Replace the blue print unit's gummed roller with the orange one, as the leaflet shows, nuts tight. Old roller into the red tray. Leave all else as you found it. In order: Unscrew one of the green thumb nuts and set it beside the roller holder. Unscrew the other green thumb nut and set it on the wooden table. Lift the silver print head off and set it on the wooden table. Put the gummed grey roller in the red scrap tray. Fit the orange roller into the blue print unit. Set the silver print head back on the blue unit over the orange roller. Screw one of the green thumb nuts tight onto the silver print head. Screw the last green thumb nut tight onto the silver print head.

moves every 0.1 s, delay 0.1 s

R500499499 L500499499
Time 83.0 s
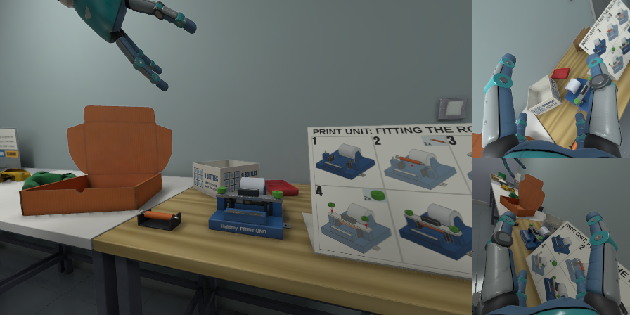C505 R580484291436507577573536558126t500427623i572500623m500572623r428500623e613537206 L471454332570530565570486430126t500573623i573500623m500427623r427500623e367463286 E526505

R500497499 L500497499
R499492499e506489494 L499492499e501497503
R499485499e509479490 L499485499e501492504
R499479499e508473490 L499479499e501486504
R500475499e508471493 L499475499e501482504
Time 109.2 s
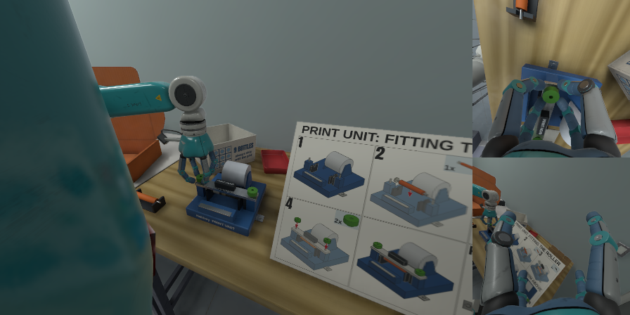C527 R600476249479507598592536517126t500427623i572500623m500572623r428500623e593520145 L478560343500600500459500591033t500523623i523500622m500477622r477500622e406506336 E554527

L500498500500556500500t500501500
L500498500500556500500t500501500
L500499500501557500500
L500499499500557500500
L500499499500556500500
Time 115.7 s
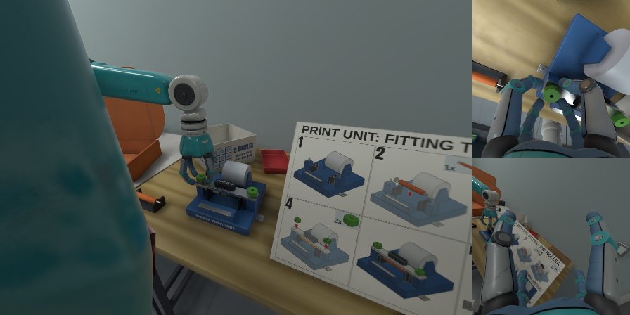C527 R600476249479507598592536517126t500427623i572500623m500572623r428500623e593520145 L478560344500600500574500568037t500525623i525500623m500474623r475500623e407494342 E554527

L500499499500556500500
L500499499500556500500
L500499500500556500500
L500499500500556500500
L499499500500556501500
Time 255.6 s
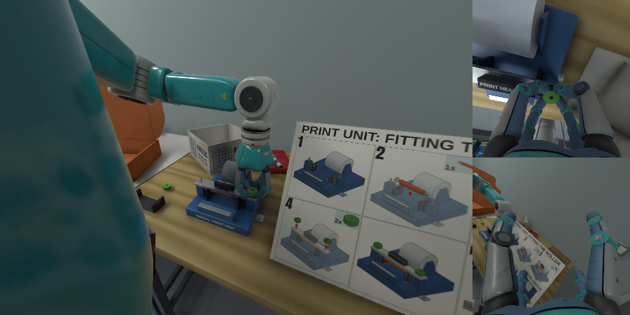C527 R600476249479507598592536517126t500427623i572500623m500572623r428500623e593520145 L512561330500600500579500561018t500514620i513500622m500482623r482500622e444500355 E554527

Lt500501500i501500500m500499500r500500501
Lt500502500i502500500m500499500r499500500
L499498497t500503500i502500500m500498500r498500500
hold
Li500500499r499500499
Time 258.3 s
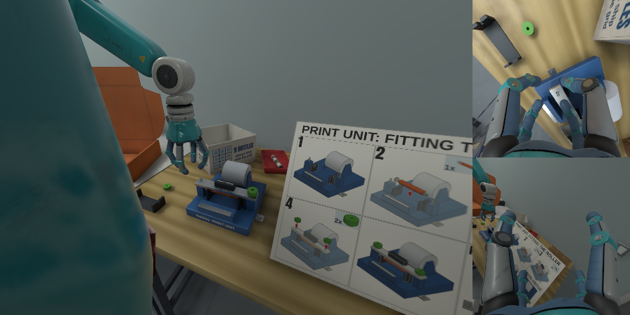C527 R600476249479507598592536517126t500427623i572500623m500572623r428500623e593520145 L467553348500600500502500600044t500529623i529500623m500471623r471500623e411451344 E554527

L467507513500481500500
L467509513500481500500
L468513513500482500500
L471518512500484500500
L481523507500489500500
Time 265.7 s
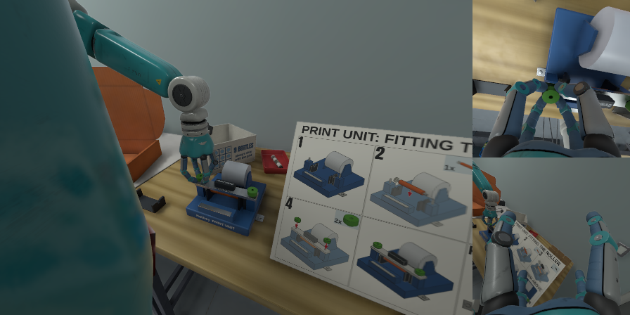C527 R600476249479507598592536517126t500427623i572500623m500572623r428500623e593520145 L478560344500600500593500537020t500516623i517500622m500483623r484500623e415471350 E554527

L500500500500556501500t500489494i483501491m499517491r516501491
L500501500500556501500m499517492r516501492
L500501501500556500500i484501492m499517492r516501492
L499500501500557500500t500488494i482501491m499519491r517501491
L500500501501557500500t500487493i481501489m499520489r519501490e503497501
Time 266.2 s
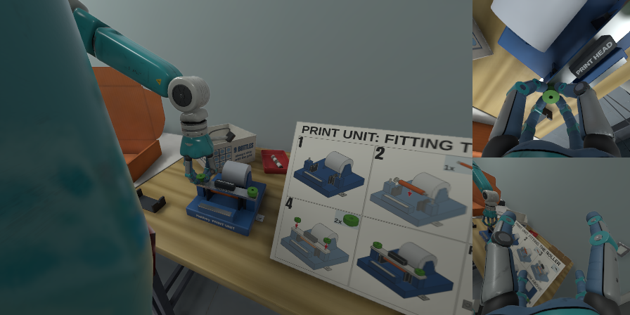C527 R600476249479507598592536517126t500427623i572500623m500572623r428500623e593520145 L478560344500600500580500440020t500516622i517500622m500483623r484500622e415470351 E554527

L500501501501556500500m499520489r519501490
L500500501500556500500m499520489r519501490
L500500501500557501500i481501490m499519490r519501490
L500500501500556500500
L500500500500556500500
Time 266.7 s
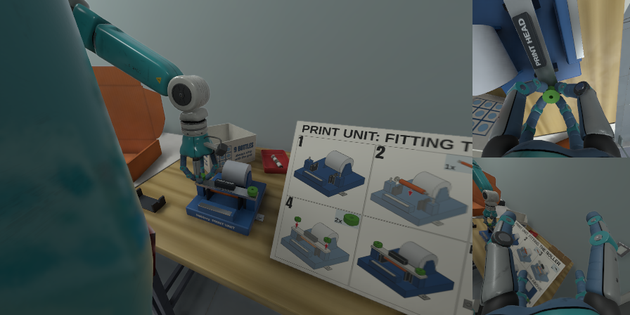C527 R600476249479507598592536517126t500427623i572500623m500572623r428500623e594520145 L478560344500600500500500400019t500516622i517500621m500483623r484500622e416469351 E554527

L500500500501557500500
L500500500501556500500t500490495i485501493m499515493r515501493
L500500500500556500500t500496499i495500498m500505498r505500498
L500500500500549500500t500501500i501500500m500499500r499500500
L500500500500510500500t500502500i502500500m500498500r498500500
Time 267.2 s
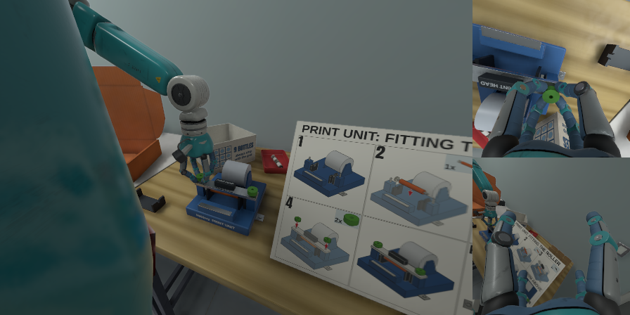C527 R600476249479507598592536517126t500427623i572500623m500572623r428500623e594520145 L478560344500600500415500448021t500517623i517500622m500483623r483500623e417468351 E554527

L500500500500469500500t500503500i503500500m500497500r497500500
L500500500500449500500t500504500i504500500m500496500r496500500e502501501
L500499500500444500500t500506500i506500500m500494500r494500500
L500499499500444499500t500505500i504500501
L499499499499443499500i503500501r496500500
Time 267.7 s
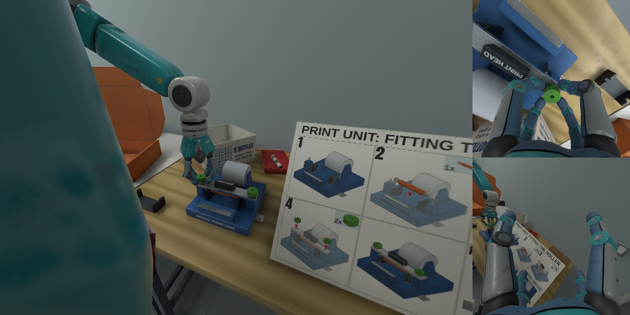C527 R600476249479507598592536517126t500427623i572500623m500572623r428500623e593520145 L478561344500600500472500404034t500524623i524500622m500476623r477500623e417469351 E554527

L500498500499443499500
L500498500500444500500m500499500
L500499499500444500500
L499499499500443500500
L499498500500443500500
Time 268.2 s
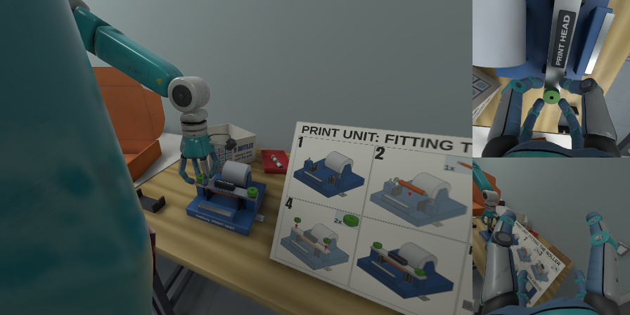C527 R600476249479507598592536517126t500427623i572500623m500572623r428500623e593520145 L478560344500600500569500428037t500525623i525500623m500475623r475500623e416470351 E554527

L499498500500444499500
L500499500500444499500
L499499500500444500500t500496500i496500500m500504500r503500500
L500499500499443500500t500495500i495500500r504500500e501499501
L500498499500448500500t500495500m500505500r504500500
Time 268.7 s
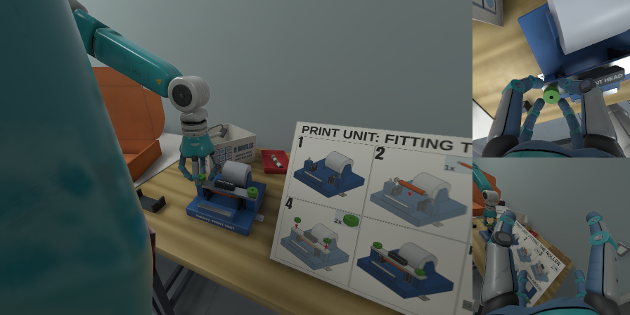C527 R600477249479507598592536517126t500427623i572500623m500572623r428500623e593521145 L478561344500600500597500523032t500522623i522500623m500477623r477500623e415471350 E554527

L500498500500467500500t500495500i495500500m500505500r504500500
Lt500496500i496500500m500505500r504500500
L499499500r504500500
Lt500495498i493500497m500507497r507500497
L500499499501504500500t500487493i482500490m500518490r517500491
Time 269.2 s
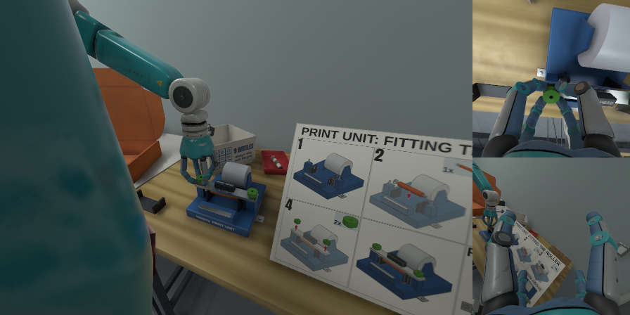C527 R600477249479507598592536517126t500427623i572500623m500572623r428500623e593521145 L478561344500600500586500550022t500517623i518500623m500482623r482500623e415472350 E554527

L500499500501523500500t500482489i475500484m500525484r524500485
L500498500500544500500t500485491i478500487m500523487r521500488
L500498500500554500500t500485491i478500486m500523486r522500487
L500498500500556500500t500483490i476500484m500526484r524500485
L499498500500556500500t500482489i475500483m500527483r525500484
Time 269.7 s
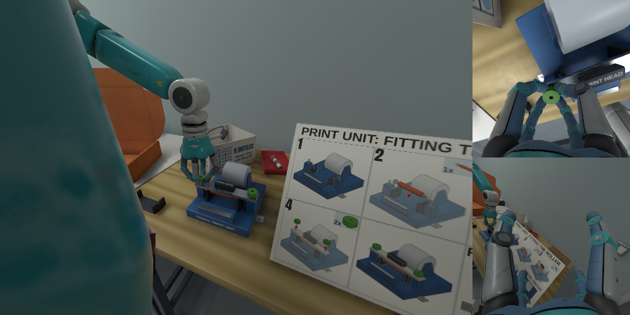C527 R600477249479507598592536517126t500427623i572500623m500572623r428500623e593521145 L478561344500600500598500479019t500516622i516500622m500483622r483500622e416471351 E554527

L499498500500556500500i474500483
L499498500501556500500
L499498500501556500500
L499498500500557501500
L499498500500557501500
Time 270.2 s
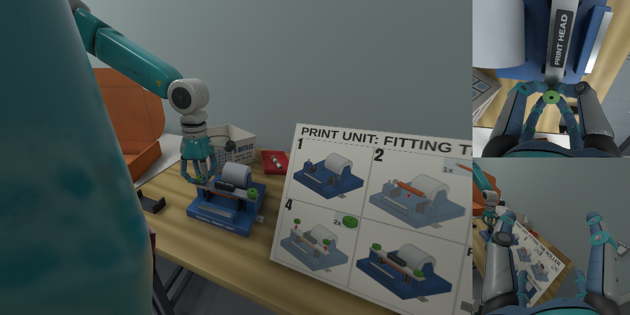C527 R600477249479507598592536517126t500427623i572500623m500572623r428500623e593521145 L478561343500600500531500405019t500516622i516500622m500483622r483500621e416470351 E554527

L499498500500556500500
L499498501501556500500
L500498501501556500500
L500498501500557500500t500486492i480500489m500521488r520500489
L500498501500556500500t500495498i493500497m500508497r507500497
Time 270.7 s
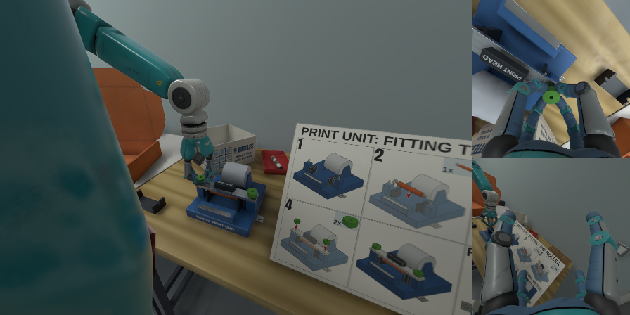C527 R600477249479507598592536517126t500427623i572500623m500572623r428500623e593521145 L478562343500600500433500425019t500516622i516500622m500483622r483500621e417469351 E554527

L500498501501548500500t500501500i501500500m500499500r499500500
L500498501501511500500t500502500i502500500m500498500r498500500
L500499500500469500500t500503500i502500500m500497500r497500500
L500499500499448500500t500503500i503500500m500496500r496500500
L500499500499444500500t500505500i505500500m500495500r495500501
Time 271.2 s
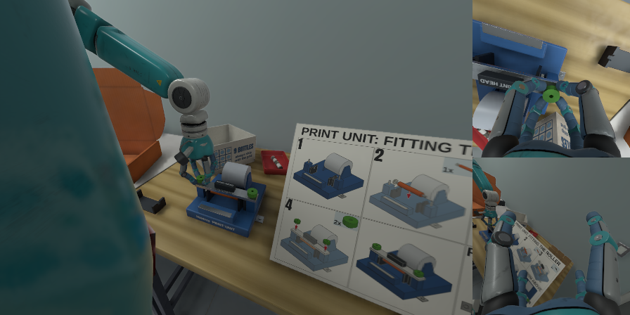C527 R600477249479507598592536517126t500427623i572500623m500572623r428500623e593521145 L478561344500600500436500423027t500520623i520500623m500480622r480500622e417470351 E554527

L500499499500443500500t500505500i505500500m500495500r496500501
L499499499500444500500r497500501
L499499499500444499500m500498501e500500499
L499499500500443499500i502500501
L500498500500444500500r499500500
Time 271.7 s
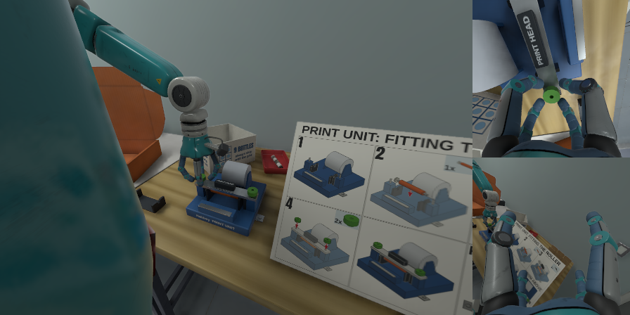C527 R600475249479507598592536517126t500427623i572500623m500572623r428500623e594520145 L478560344500600500534500406037t500525623i525500623m500475623r476500623e416468351 E554527

L500497500500444500500r499500500
L499499499500444500500
L499499499500443499500
L500499499500443499500
L500499500500444500500
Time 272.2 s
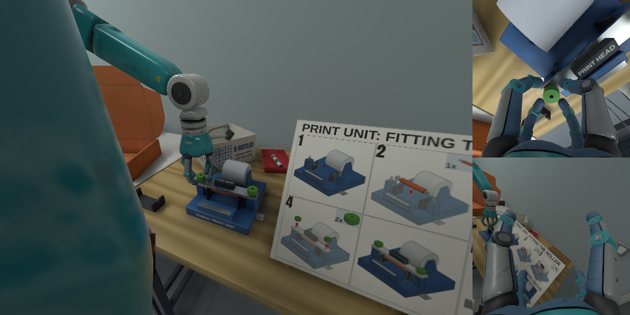C527 R600475249479507598592536517126t500427623i572500623m500572623r428500623e594520145 L478559344500600500598500482037t500525623i526500623m500475623r475500623e415470350 E554527

L500499500500444500500
L500499500500444499500
L500499500500444499500e499500500
L499499499499444500500
L499499500499444500500
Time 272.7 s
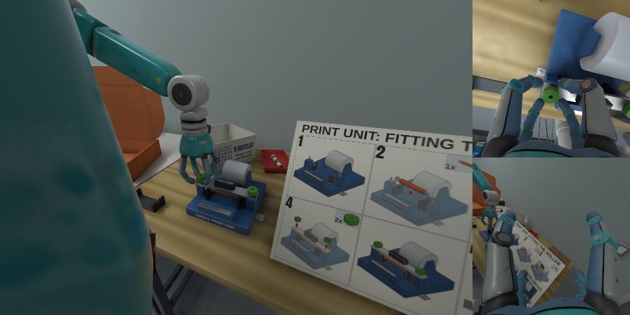C527 R600476249479507598592536517126t500427623i572500623m500572623r428500623e593520145 L478560344500600500566500575037t500525623i526500623m500475623r475500623e415472350 E554527

L499499500500443500500
L500498500500443500500
L500499499500444500500
L500499500500444500500
L499499500500444500500t500497501i495500500m500505500r504500500
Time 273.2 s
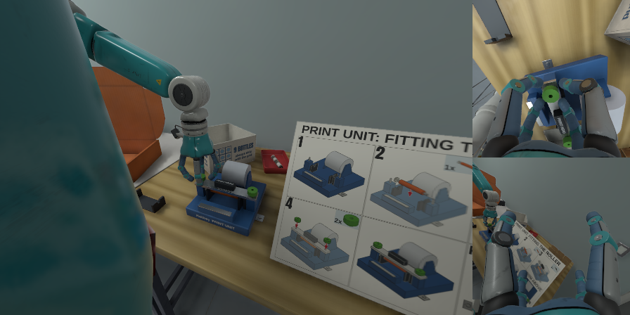C527 R600476249479507598592536517126t500427623i572500623m500572623r428500623e593520145 L478560344500600500468500595037t500525623i526500623m500475623r475500623e414474350 E554527

L499499500500444499500t500496501i494500500r505500500e499500500
L500499499500447499500t500495500i494500500m500506500
L500498500500467500500t500494500i494500500m500506500r505500500
L499499500500488500500t500498499i498500499m500502499r501500499
L500499500500498500500t500491496i487500494m500513494r512500495
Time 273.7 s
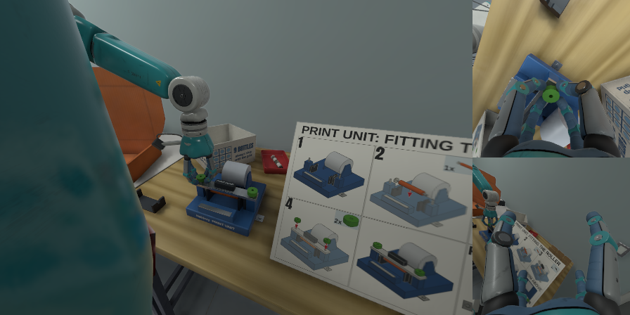C527 R600477249479507598592536517126t500427623i572500623m500572623r428500623e593521145 L478560344500600500414500551024t500519623i519500624m500481624r481500623e413474349 E554527

Lt500487493i480500489m500520489r519500490
Lt500487494i479500489m500520489r519500491
L500498500500504500500t500486492i477500487m500522487r519500489
L500498500500523500500
L500498500500544500500t500486493i478500488m500521488r518500490
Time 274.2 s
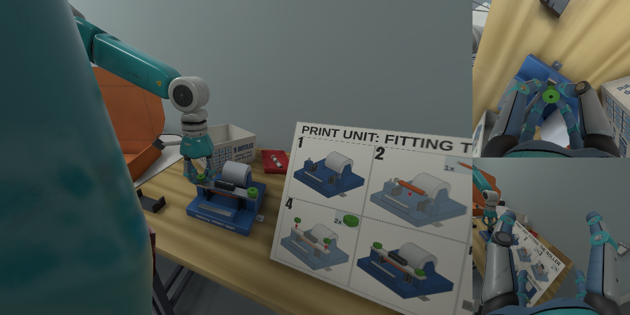C527 R600476249479507598592536517126t500427623i572500623m500572623r428500623e593520145 L478561344500600500422500562019t500516622i517500622m500484622r484500621e413475349 E554527

L500498500500554500500t500487493
L500498500501556500500
L500498500501556500500
L500498500500556500500
L499498500500556500500t500486493i477500487m500522487r519500489
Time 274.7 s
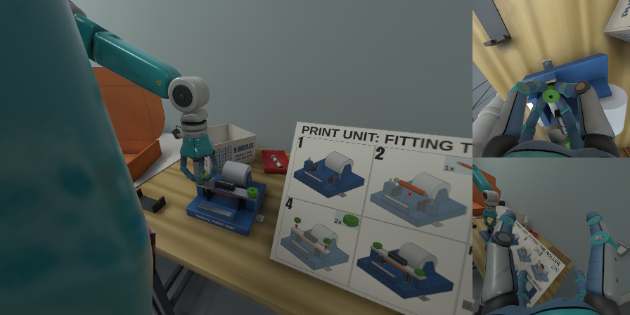C527 R600476249479507598592536517126t500427623i572500623m500572623r428500623e593520145 L478561344500600500512500599019t500516622i517500623m500484622r484500621e414473350 E554527

L500498500500557500500t500487493i479500488m500520488r518500490
L500498500501556500500t500485492i477500486m500523486r521500488
L500498500501556500500t500487493i479500488m500521488r518500490
L500498500500556500500t500486492i477500486m500523486r520500488
L500498500500557500500t500484491i475500484m500525484r522500486
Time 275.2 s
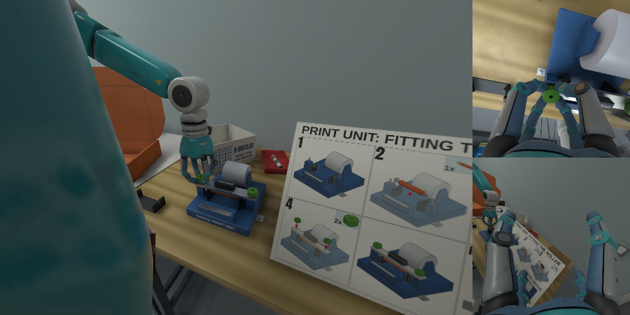C527 R600476249479507598592536517126t500427623i572500623m500572623r428500623e593520145 L478561343500600500592500539019t500516622i517500622m500483622r484500621e415472350 E554527

L500498500501556500500t500482489i473500482m500527482r525500484
L500498500501556500500
L500498500500556500500e504496501
L500498501500556500500i473500482
L500498500500556500500t500484491i475500484m501525484r523500486
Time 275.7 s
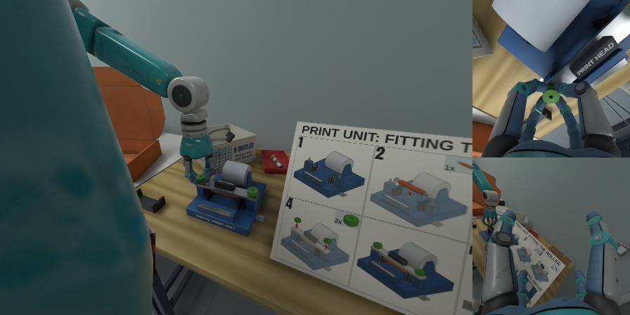C527 R600476249479507598592536517126t500427623i572500623m500572623r428500623e593520145 L478560343500600500581500441019t500516622i516500622m500484622r484500621e416470351 E554527

L500498500501556500500t500482489i472500481m501528481r526500483
L500498500501557500500
L500498500500557500500t500484491i474500484m501525484r524500486
L500498500500556501500t500482489i472500481m501528481r526500483
L500498500501556500500
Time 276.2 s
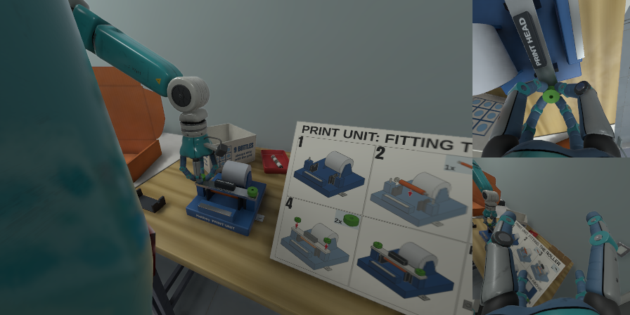C527 R600476249479507598592536517126t500427623i572500623m500572623r428500623e593520145 L478560344500600500490500400019t500516622i516500622m500484622r484500621e416469351 E554527

L500498500500556500500
L500498500500556500500t500486492i478500487m500522487r520500488
L500498500500556500500t500495498i492500497m500508497r507500497
L500498500501549500500t500501500i501500500m500499500r499500500
L500498500500510500500t500502500i502500500m500498500r498500500
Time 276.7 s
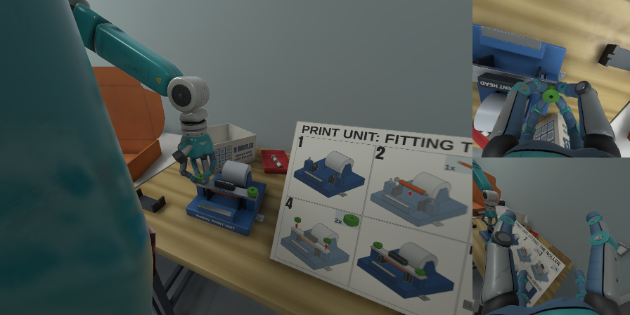C527 R600476249479507598592536517126t500427623i572500623m500572623r428500623e593520145 L478560344500600500411500455021t500518622i518500623m500483623r483500622e417468351 E554527

L500498500500469500500t500503500i502500500m500497500r497500500
L500499500500448500500t500503500i503500500m500496500r497500500e502499501
L500499499500444500500t500505500i506500500m500494500r495500501
L500499499500444500500r495500501
L499500499499444500500m500496500r496500501
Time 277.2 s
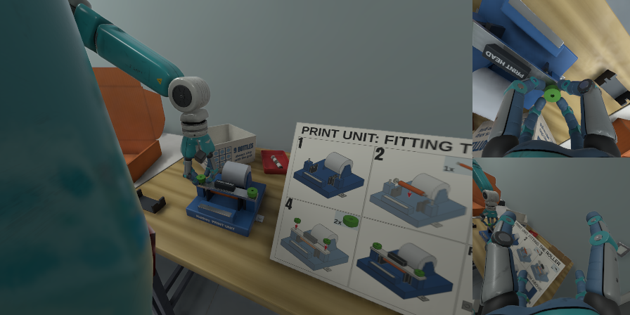C527 R600477249479507598592536517126t500427623i572500623m500572623r428500623e593521145 L478561344500600500472500404033t500524622i524500623m500477623r478500622e417469351 E554527

L499499500499444499500
L499499500500443499500
L499499499500443500500t500501500r499500500
L500499499500444500500
L499499500500444500500r499500500
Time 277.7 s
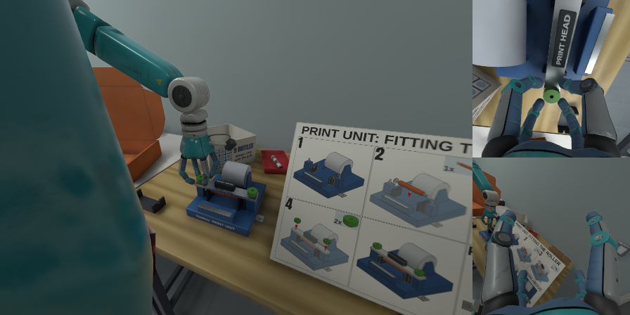C527 R600477249479507598592536517126t500427623i572500623m500572623r428500623e593521145 L478561344500600500569500428037t500525622i525500623m500475623r475500623e416470351 E554527

L499498500500444500500
L499498499500443500500
L500499500500443499500
L500499500500444499500
L500499500500444500500e500499501
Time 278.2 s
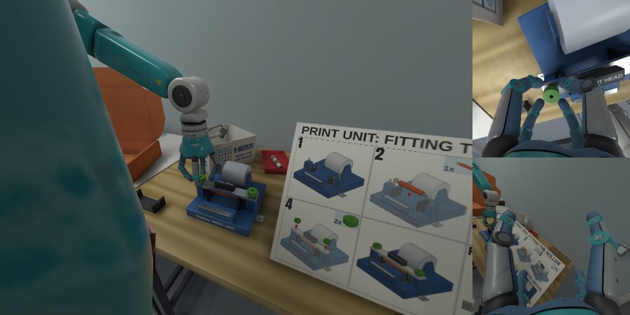C527 R600477249479507598592536517126t500427623i572500623m500572623r428500623e593521145 L478561344500600500597500523037t500525622i525500623m500475623r475500623e415472350 E554527

L499499499500444500500
L500499500500444500500
L500499499500443499500
L499498500500444499500
L499498500500444500500
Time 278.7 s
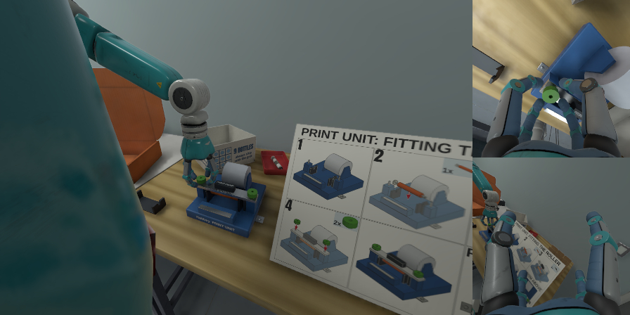C527 R600478249479507598592536517126t500427623i572500623m500572623r428500623e593521145 L478561344500600500530500595037t500525622i525500623m500475623r475500623e414473350 E554527

L500499500499443500500
L500499499499444499500
L499499499500444500500t500497500i496500500m500503500r504500500
L500499500500444500500t500491500i495500500m500504500e499503500
L500499500500447500500t500496501i495500500r505500500
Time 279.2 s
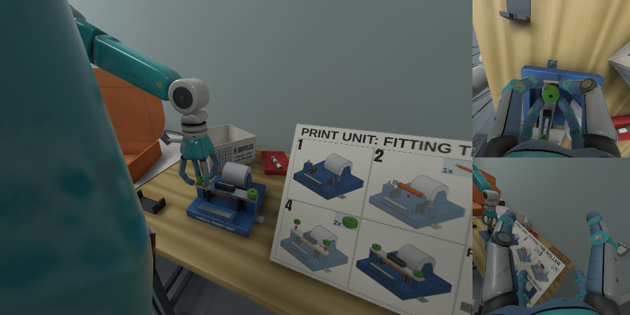C527 R600477249479507598592536517126t500427623i572500623m500572623r428500623e593521145 L478561344500600500432500574032t500522623i523500623m500477623r477500623e414475350 E554527

L500498500500467500500t500496500i495500500m500504500r505500500
L499498499500488500500t500497500i495500500m500504500r505500500
L499499499t500497500m500504500
L500499500t500497499i494500498m500504499r505500498
L500499500500504500500t500490495i484500492m500514493r515500492
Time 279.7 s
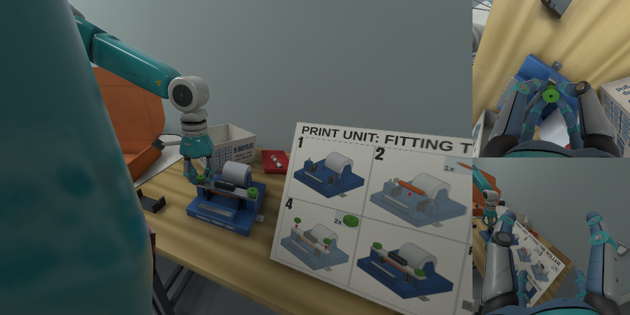C527 R600477249479507598592536517126t500427623i572500623m500572623r428500623e593521145 L478560344500600500414500551023t500518623i518500624m500481623r482500623e413475349 E554527

L500499500500523500500t500485491i477500486m500521488r522500487
L500499500500544500500t500487493i480500488m500518490r519500489
L500498500500554500500t500488494i481500490m500516492r517500491
L500498500500556500500i481500489m500517491r518500490
L500498500500556500500i480500489
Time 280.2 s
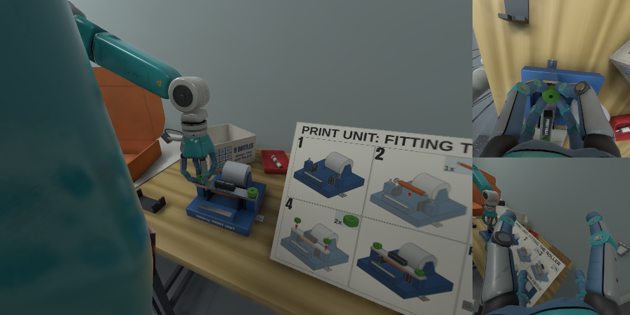C527 R600477249479507598592536517126t500427623i572500623m500572623r428500623e593521145 L478561344500600500471500596020t500516622i517500622m500483622r484500622e414474350 E554527

L500498500501556500500t500486492i478500487m500520489r521500488
L500498500501557500500
L500498500500557500500
L500498500500556500500t500485492i477500486m500521488r522500487
L500498500500556500500
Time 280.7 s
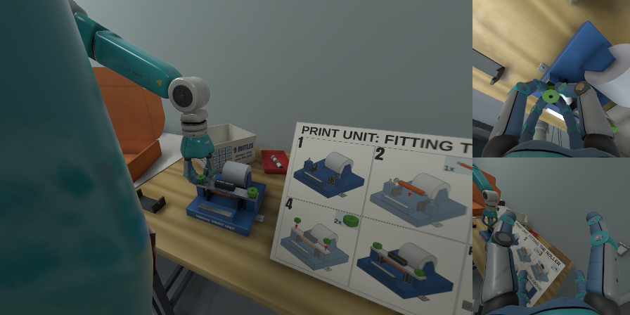C527 R600477249479507598592536517126t500427623i572500623m500572623r428500623e593521145 L478561344500600500568500573019t500516622i516500622m500483622r484500622e415472350 E554527

L500498500501556500500t500488493i480500488m500518490r519500489
L499498500501556500500t500489494i482500490m500516492r517500491
L499498500500556500500t500488494i480500489m500518491r519500490
L500498500500556501500t500485492i477500486m500521488r522500487e503494502
L500498500500556500500t500487493i479500488m500519490r520500489
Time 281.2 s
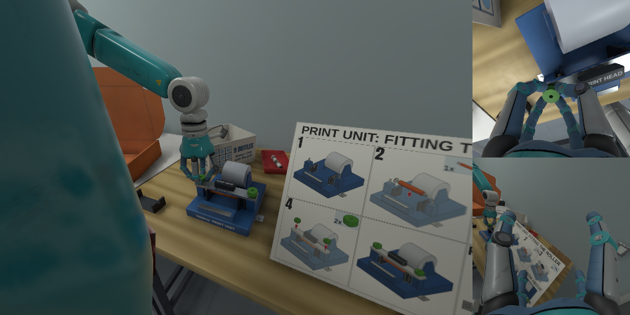C527 R600476249479507598592536517126t500427623i572500623m500572623r428500623e593521145 L478561343500600500598500479019t500516622i516500622m500483622r484500622e416471351 E554527

L500498500500556500500t500488494i482500490m500516492r518500491
L500498500501556500500t500487493i479500488m500519490r520500489
L500498500501556500500t500485491i477500485m500521487r523500486
L500498500500557500500t500483490i475500484m500523486r525500485
L500498500500557500500
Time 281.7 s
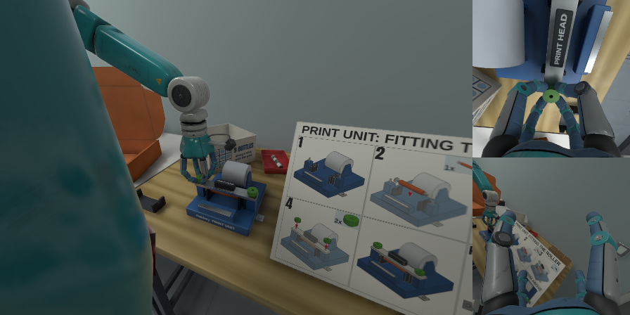C527 R600476249479507598592536517126t500427623i572500623m500572623r428500623e593520145 L478561343500600500531500405019t500516622i516500622m500483622r484500622e416469351 E554527

L500498501500556500500
L500498501501556500500
L500498500501556500500
L500498500500556500500t500487493i481500489m500517491r519500490
L500498500500556500500t500496498i493500497m500506497r507500497
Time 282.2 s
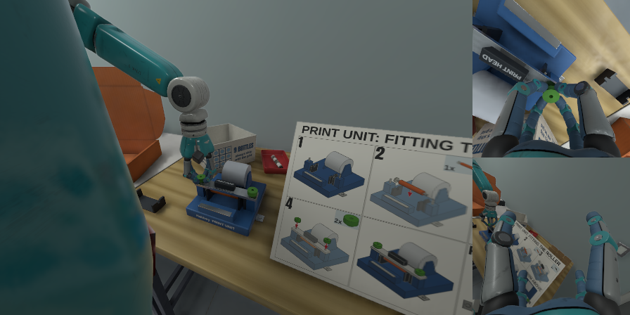C527 R600476249479507598592536517126t500427623i572500623m500572623r428500623e593520145 L478561343500600500442500418019t500516622i516500622m500483622r484500622e417469351 E554527

L500498500501549500500t500501500i501500500m500499500r499500500
L500498500500511500500t500502500i502500500m500498500r498500500
L500499500500469500500t500503500i503500500m500497500r497500500
L500499500500448500500t500503500i503500500m500496500r496500500
L500499499500444500500t500505500i506500500m500495501r494500500
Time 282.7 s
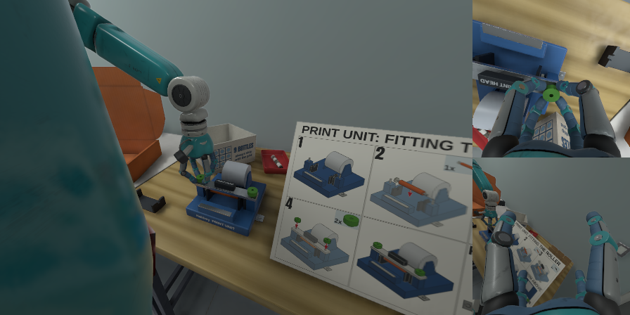C527 R600476249479507598592536517126t500427623i572500623m500572623r428500623e593520145 L478560344500600500436500423027t500521623i520500623m500480622r480500622e416469351 E554527

L500499499499444500500t500505500m500496501
L499499499499443499500m500497500e501498500
L499499500500443499500m500498500
L500499500500444500500
L499499499500444500500m500499501r499500501
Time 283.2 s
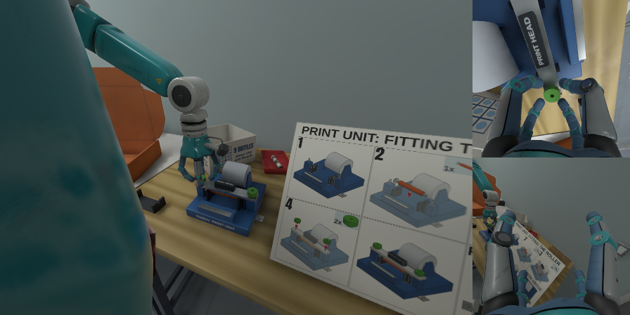C527 R600477249479507598592536517126t500427623i572500623m500572623r428500623e593521145 L478561344500600500534500406036t500525623i525500623m500476622r476500622e416469351 E554527

L499499500500444500500
L499499500500443500500
L500499499500443499500
L500498500500444499500t500500501
L500498500500444500500
